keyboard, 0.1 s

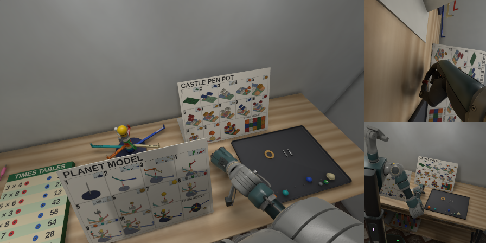R 180 694 372, 38 71 60, -85 1 53, 2, tips 18 34 106, 18 58 108, 7 43 68, -10 41 61, -21 40 55. Base. Head -24 50. Camera 706, 0 77 64, 100 0 0

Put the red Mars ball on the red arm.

> f1 x2
